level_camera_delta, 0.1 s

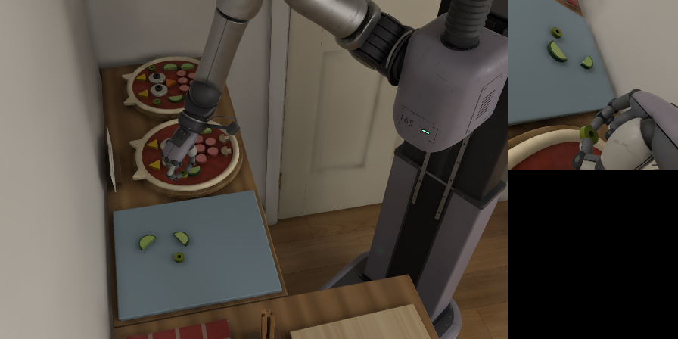R -155 934 879, 0 100 0, -68 0 -73, 6, tips 14 26 90, 15 51 91, 6 38 53, -8 36 47. Base. Camera 987, 1 72 69, 100 -1 0

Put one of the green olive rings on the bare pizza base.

R471501580501504500494t500505498i501496498m500500500r500500500 B500500500
